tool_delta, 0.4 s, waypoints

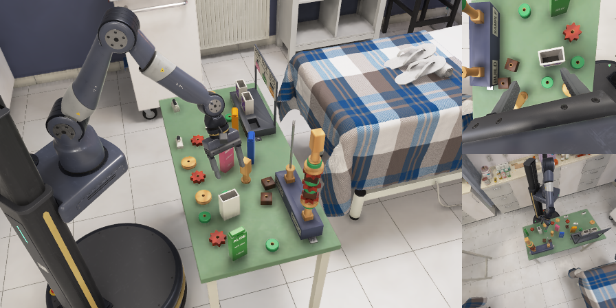R -44 1019 988, 22 91 -34, -84 0 -54, 80. Base. Camera 1934, -3 69 72, 100 4 0

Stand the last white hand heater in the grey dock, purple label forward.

R523532536494500512500 B500500500
